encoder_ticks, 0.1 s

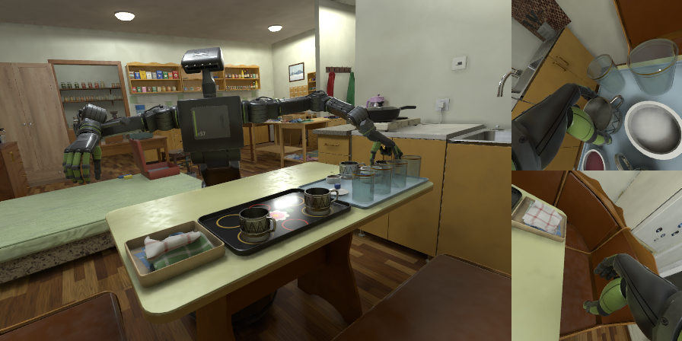R joints 70 69 -60 110 61 -66 37, 529 -323 155, 14 0 -99, 99 8 14, 60, tips 15 10 125, 21 84 125, 4 85 126, -12 84 122, -28 87 109. L joints 73 108 -87 95 58 -60 72, 286 706 61, -1 0 -100, -33 -94 0, 80, tips 15 -2 126, 23 -96 126, 6 -97 125, -10 -40 64, -21 -39 59. Torso joints 290. Base. Camera 1335 141 328, -97 4 -23, 5 100 -7
2844,2835,1370,3301,2741,1295,2465,60,15,10,125,21,84,125,4,85,126,-12,84,122,-28,87,109,2876,3274,1056,3129,2707,1366,2864,80,15,-2,126,23,-96,126,6,-97,125,-10,-40,64,-21,-39,59,290,0,0,2048

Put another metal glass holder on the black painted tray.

2844,2835,1370,3301,2741,1295,2465,60,15,9,125,21,84,125,4,85,126,-12,84,122,-28,87,109,2874,3272,1051,3127,2705,1373,2869,91,15,6,124,24,-99,126,6,-99,125,-10,-40,66,-22,-39,60,290,0,0,2048
